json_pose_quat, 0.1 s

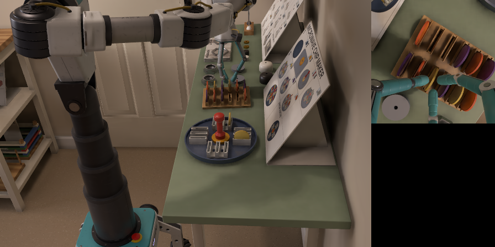R 464 240 922, 0 -14 -99, -100 -2 0, 16, tips 0 -15 200, 12 7 200, -12 7 199. Base. Camera 498 -1119 1680, -12 81 -57, 99 9 -9
{"arm": {"position": [0.464, 0.240, 0.922], "rotation": [0.050, 0.711, -0.700, 0.050], "gripper": 0.016, "thumb": [0.000, -0.015, 0.200], "index": [0.012, 0.007, 0.200], "middle": [-0.012, 0.007, 0.199]}, "base": [0.000, 0.000, 0.000]}

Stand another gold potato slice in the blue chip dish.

{"arm": {"position": [0.464, 0.240, 0.914], "rotation": [0.049, 0.711, -0.700, 0.050], "gripper": 0.015, "index": [0.012, 0.006, 0.200], "middle": [-0.013, 0.007, 0.199]}}
